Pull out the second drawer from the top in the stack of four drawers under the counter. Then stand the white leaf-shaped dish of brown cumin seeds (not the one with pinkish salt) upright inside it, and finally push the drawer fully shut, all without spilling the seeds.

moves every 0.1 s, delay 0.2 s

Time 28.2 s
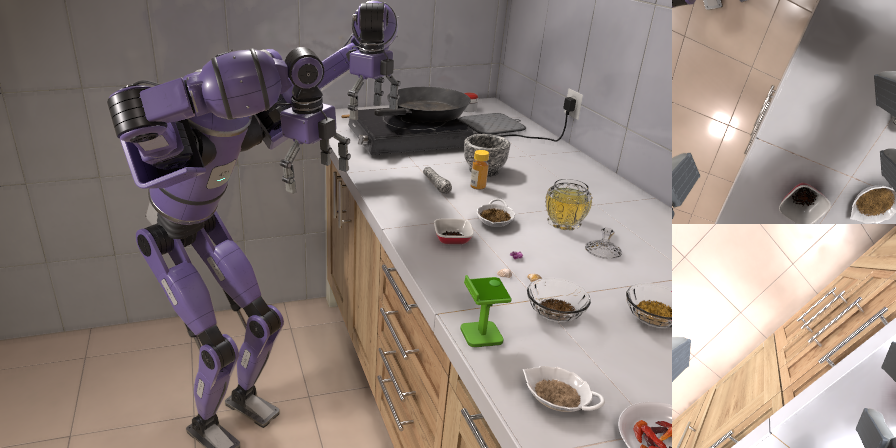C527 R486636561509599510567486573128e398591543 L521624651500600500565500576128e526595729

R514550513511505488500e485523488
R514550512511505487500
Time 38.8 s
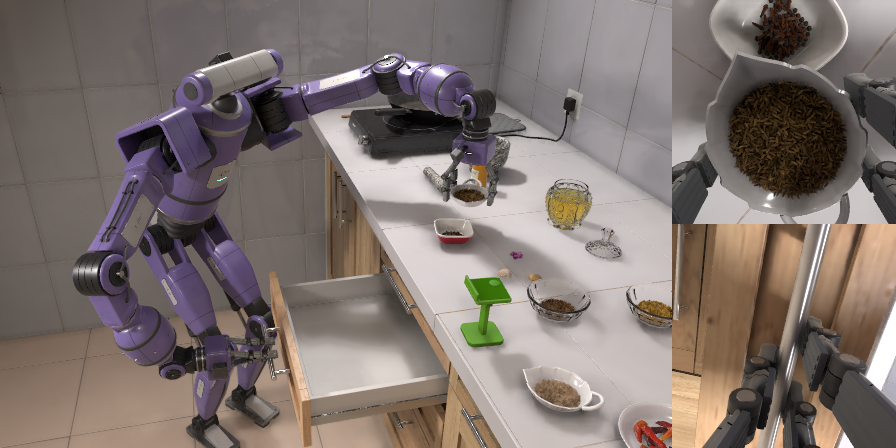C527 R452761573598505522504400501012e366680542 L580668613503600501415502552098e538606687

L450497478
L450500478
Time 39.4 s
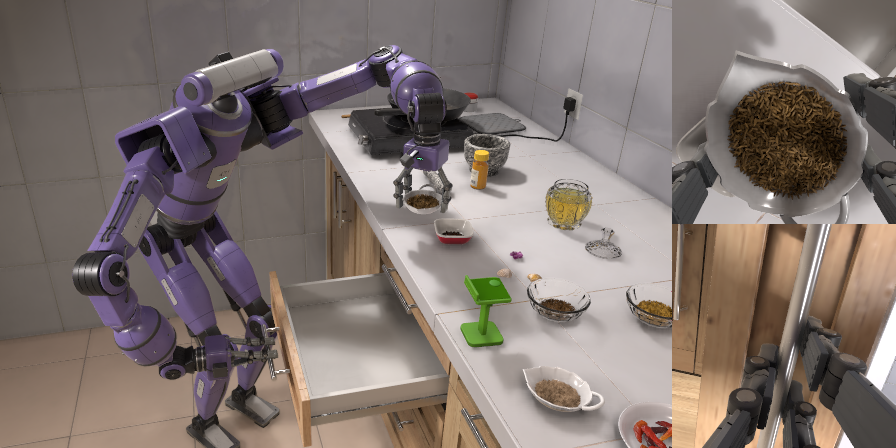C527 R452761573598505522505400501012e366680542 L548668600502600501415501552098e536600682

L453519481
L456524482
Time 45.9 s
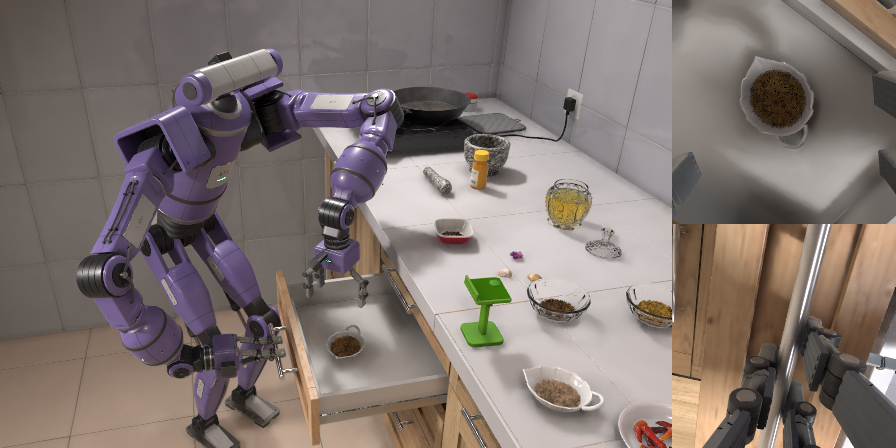C527 R461761575598505522505400501012e370683542 L498725581502600502415501553127e529622646

R551500511e529514503
R551500511e531513504
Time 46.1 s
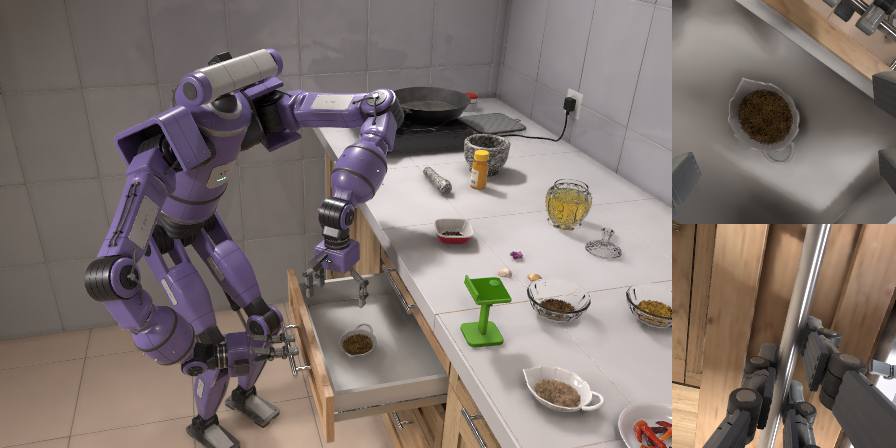C527 R471761577598505522505400501012e374685543 L498725581502600502415501553127e529622646

R551500511e531514506
R550500511
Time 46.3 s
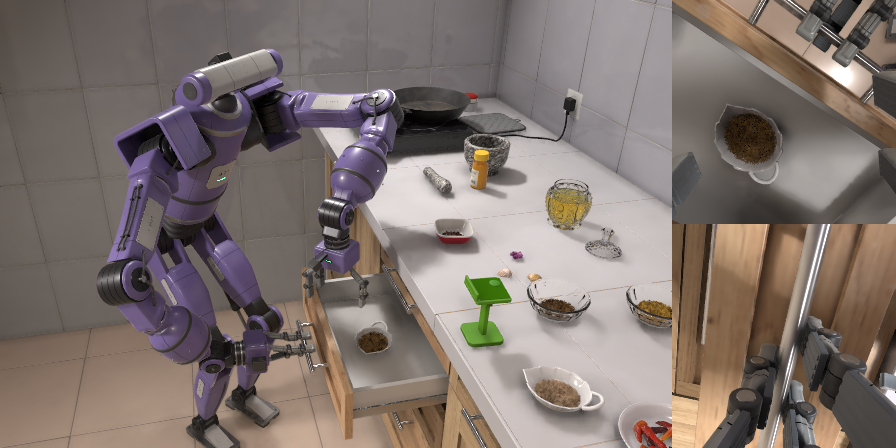C527 R482761579598505522505400501012e381688544 L498725581502600502415501553127e529622646

R549501510
R549501510
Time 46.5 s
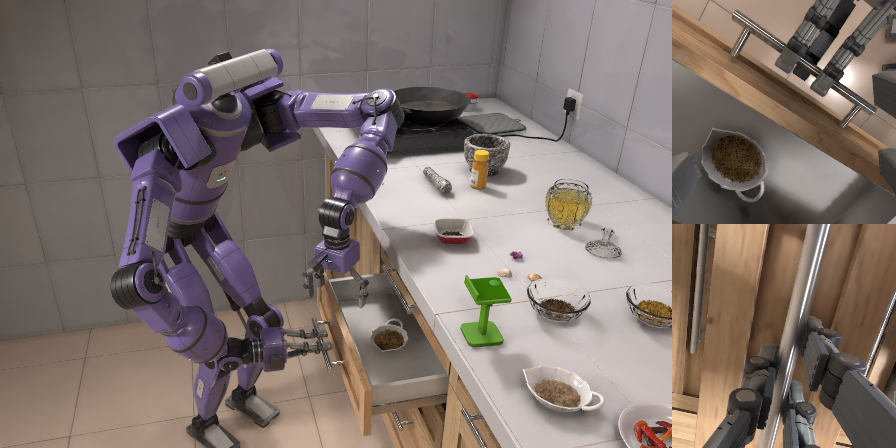C527 R493761581598505522505400501012e388691545 L498725581502600502415501553127e529622646

R549501510
R549501510 L500501500
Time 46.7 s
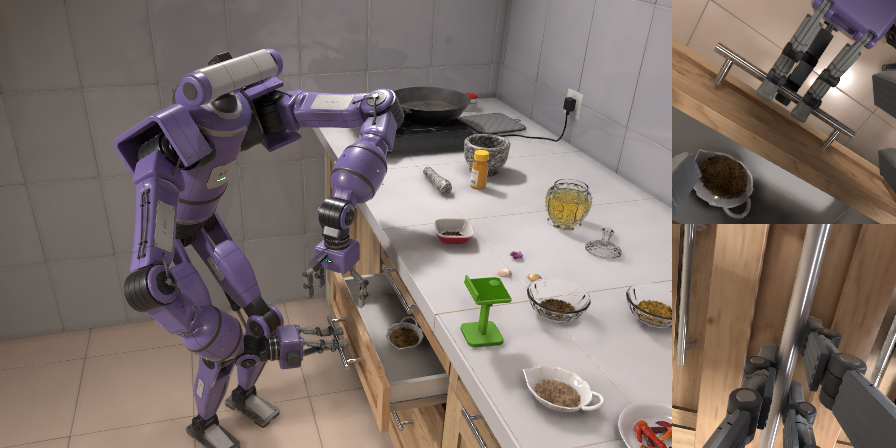C527 R504761584598505522505400501012e394694547 L498725581502600502415501553127e529622646

R547501510e536508514
R545501509
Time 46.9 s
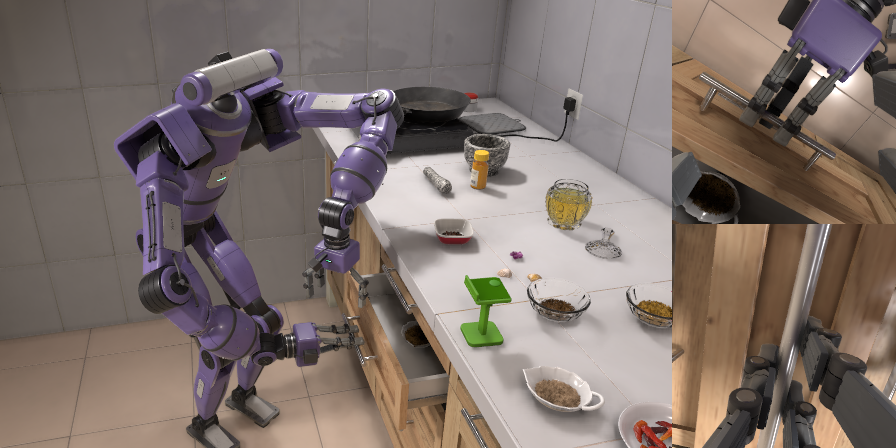C527 R515761586598505522504400501012e402697550 L498725581502600502415501553127e529622646

R539501508
R532501507
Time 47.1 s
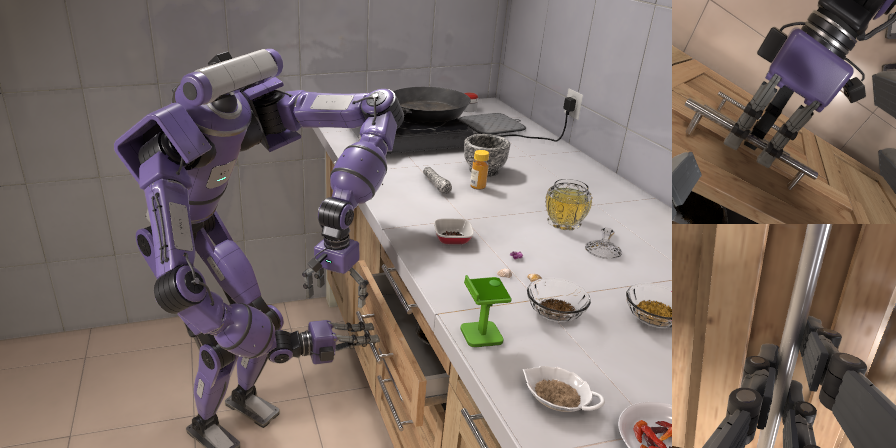C527 R524761588598505522504400501012e410698553 L498725581502600502415501553127e529622645

R523501505
R517501503
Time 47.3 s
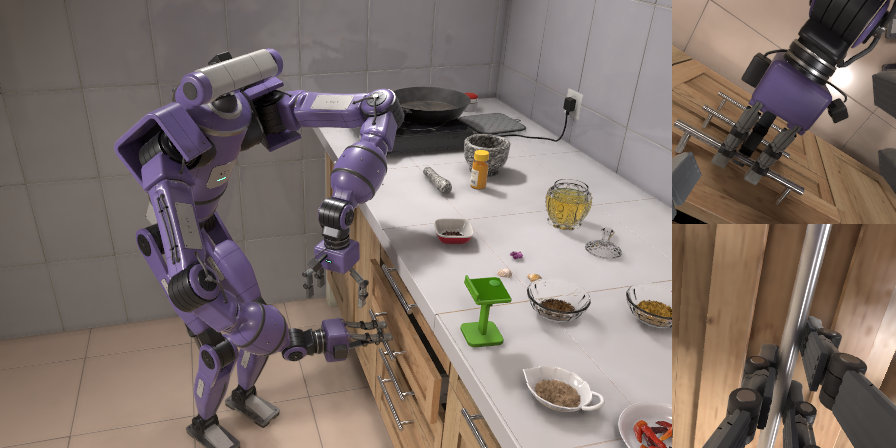C527 R532761590598505522504400501012e415699556 L498725581502600502415501553127e529622645

R511501502
R506501501
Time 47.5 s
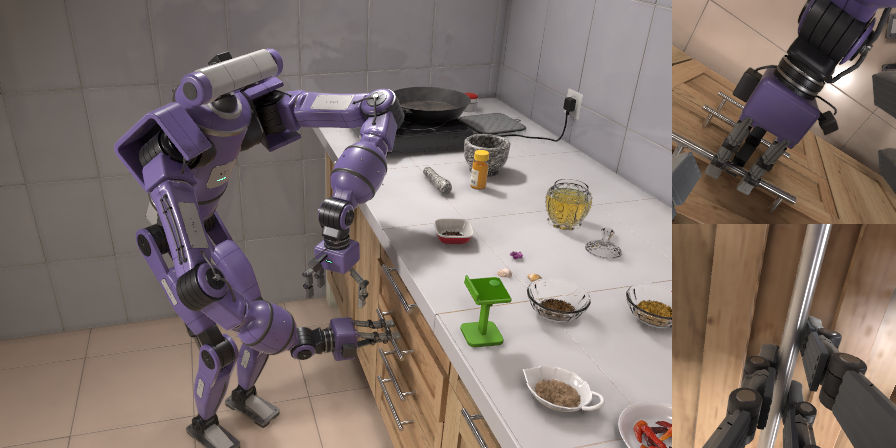C527 R536761590598505522504400501012e419700558 L498726581502600502415501553127e529622645

R504501500
hold
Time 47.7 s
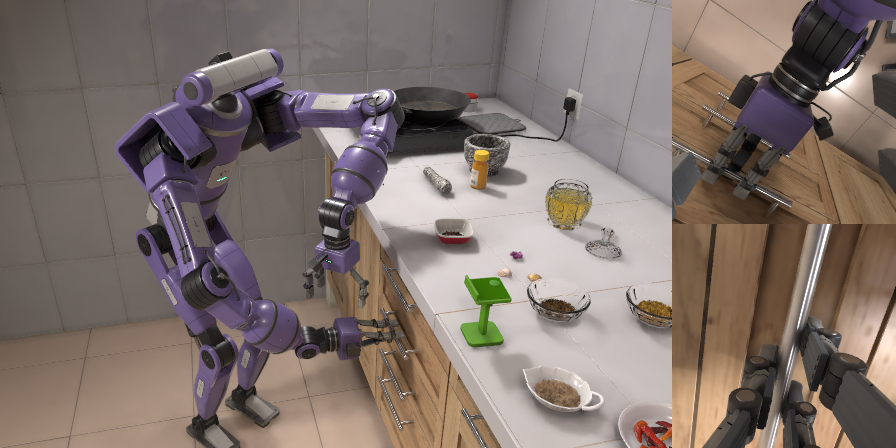C527 R537761591598505522504400501012e419700559 L498725581502600502415501553127e529622646

hold
hold
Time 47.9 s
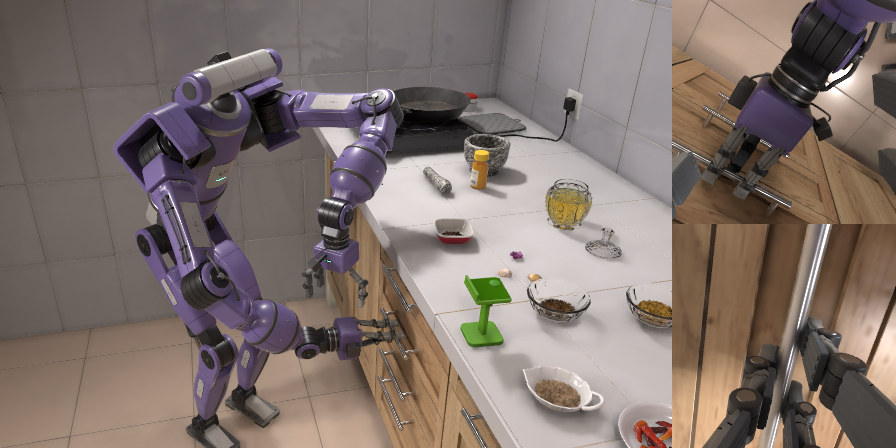C527 R537761591598505522504400501012e419700559 L498725581502600502415501553127e529622646

R503501500500500500540
R503500500500500500540
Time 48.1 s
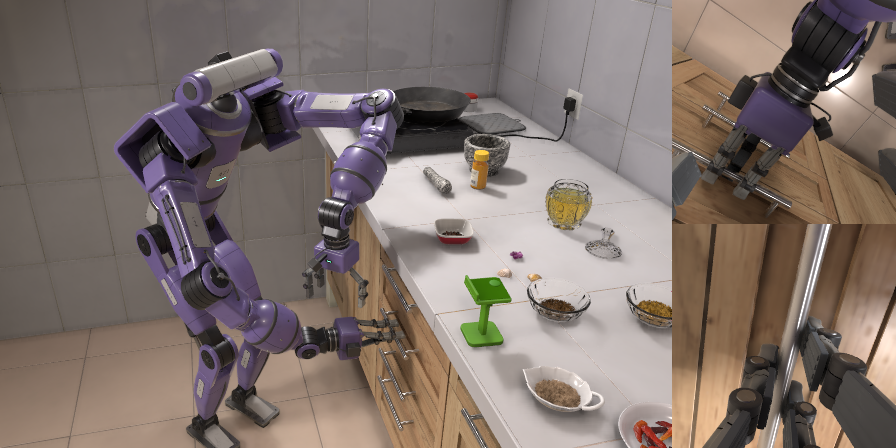C527 R537761591598505522504400501012e419700559 L498725581502600502415501553127e529622646

R503500500500500500540
R503500500500500500540
R502500501500500500540
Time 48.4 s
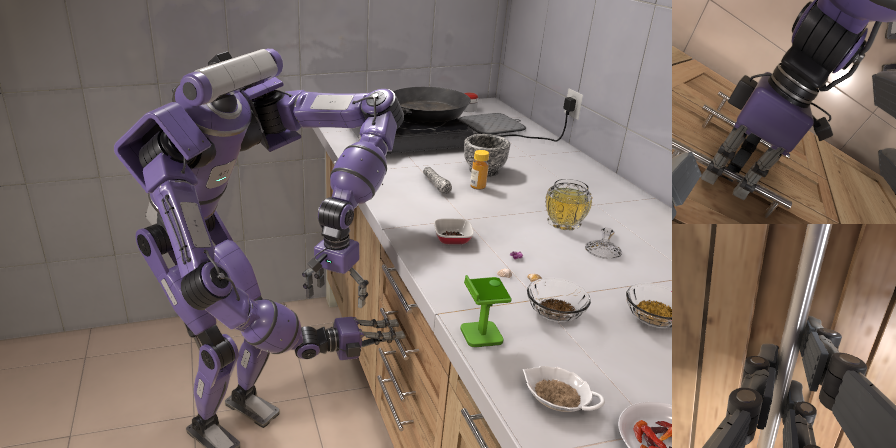C527 R537761591598505522504400501014e420700559 L498725581502600502415501553127e529622646

R498501500500500500533
R491500498
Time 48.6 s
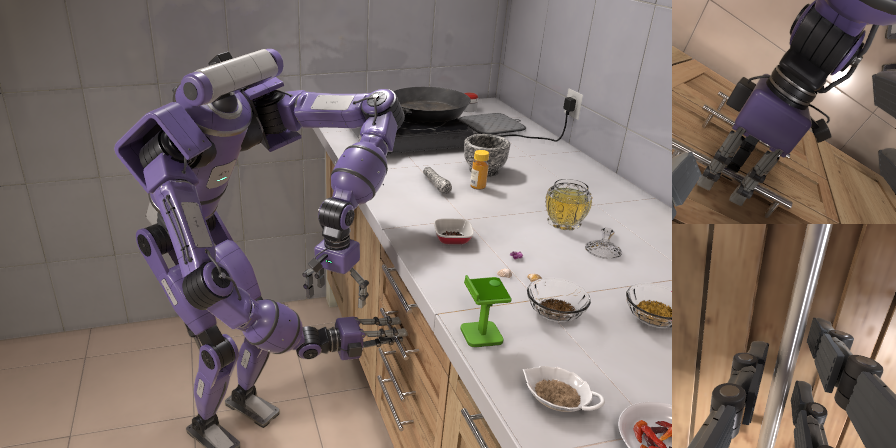C527 R538761591598505522504400501046e420700559 L498726581502600502415501553127e529622646

R484499496
R476499494
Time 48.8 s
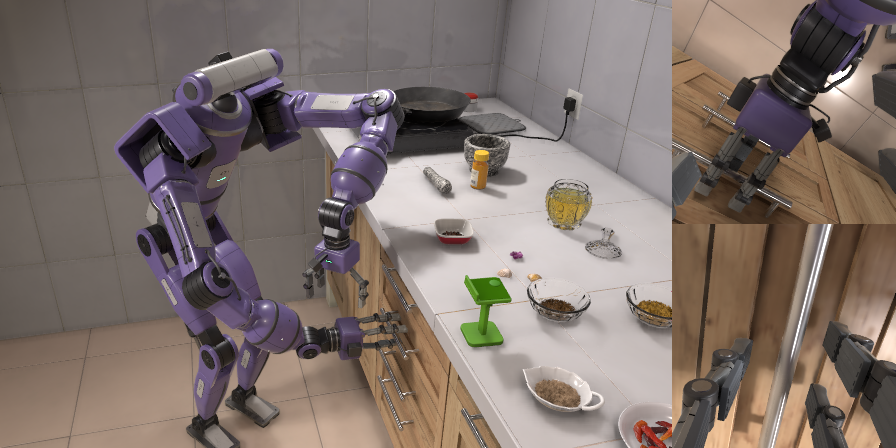C527 R537761590598505522504400501052e419700559 L498725581502600502415501553127e529622645

R470499493
R466499492
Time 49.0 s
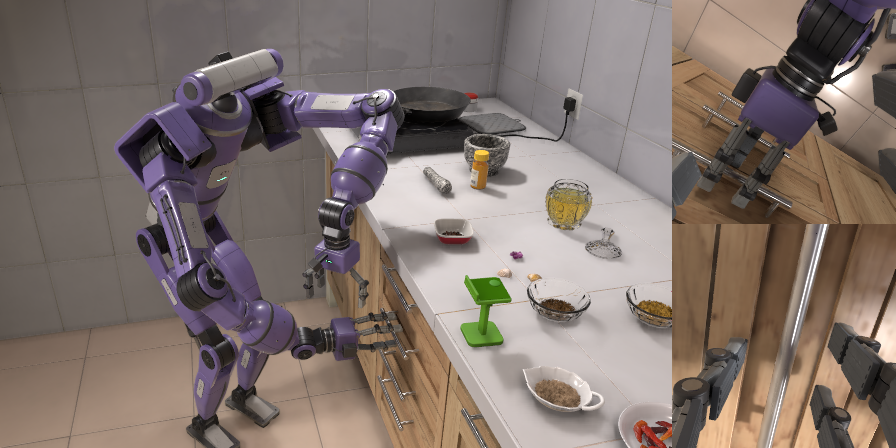C527 R532761589598505521505400501060e415699556 L498726581502600502415501553127e529622646

R467498493
R474499495
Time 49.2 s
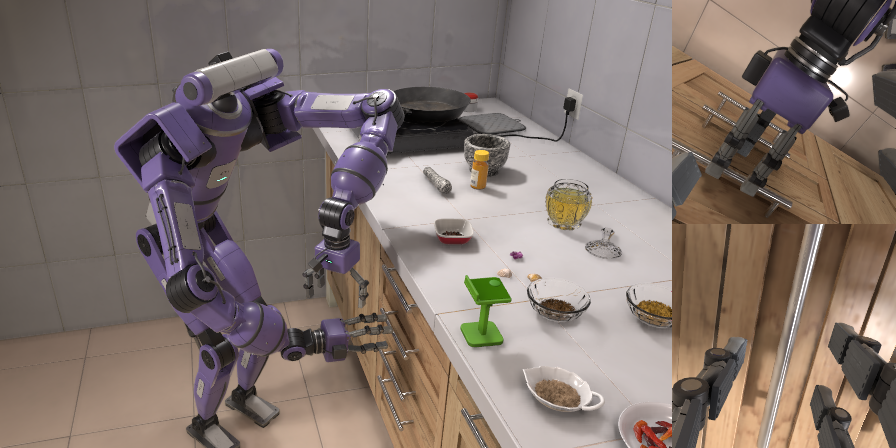C527 R524761587598505521505400501060e408698553 L498725581502600502415501553127e529622646

R484499497e491494493
R493499499
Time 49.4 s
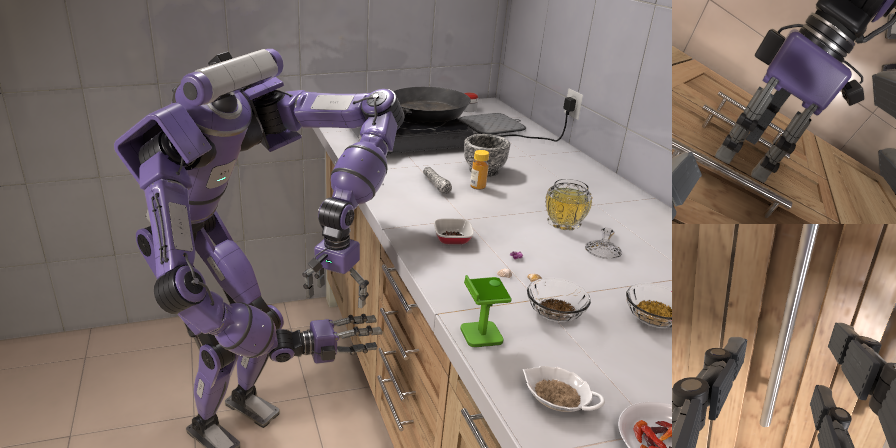C527 R518760586598505521505400501060e404697551 L498725581502600502415501553127e529622646

R498499499
hold
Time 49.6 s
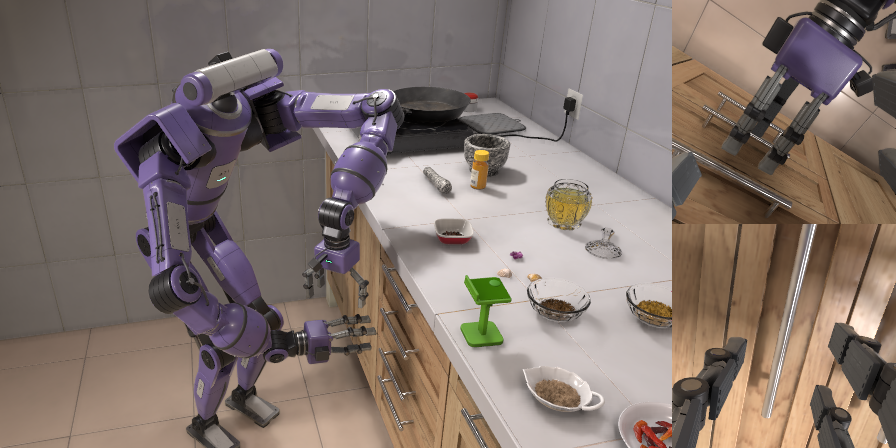C527 R516760586598505521504400501060e403696550 L498726581502600502415501553127e529622646

R500501500
hold
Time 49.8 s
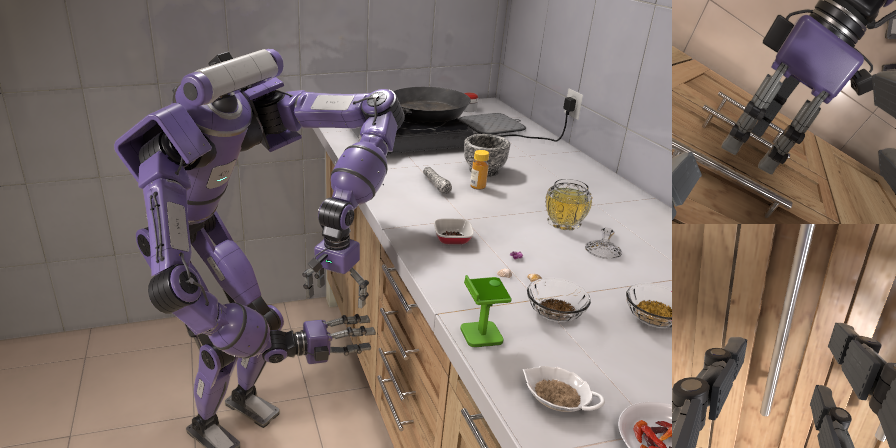C527 R516760586598505522504400501060e403696550 L498725581502600502415501553127e529622646

hold
hold
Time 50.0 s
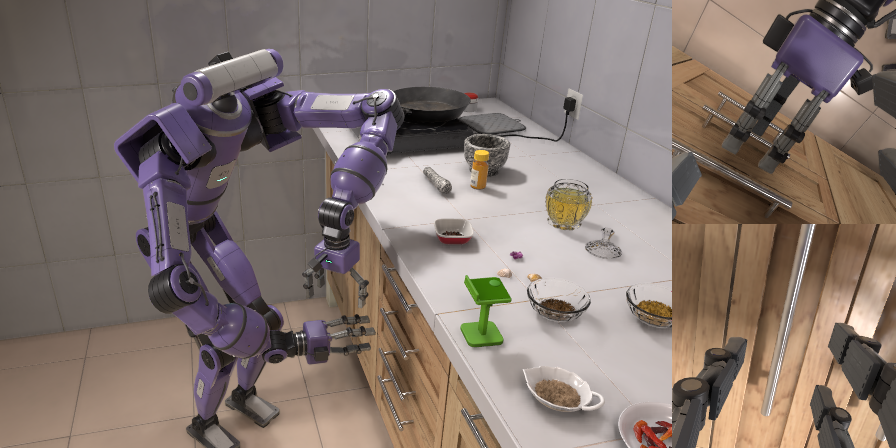C527 R516760586598505522504400501060e403696550 L498725581502600502415501553127e529622646

hold
hold
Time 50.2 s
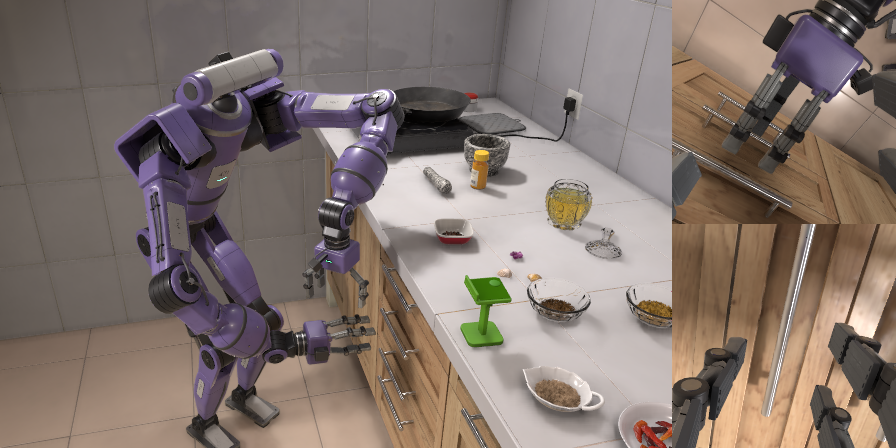C527 R516760586598505522504400501060e403696550 L498725581502600502415501553127e529622646

hold
hold
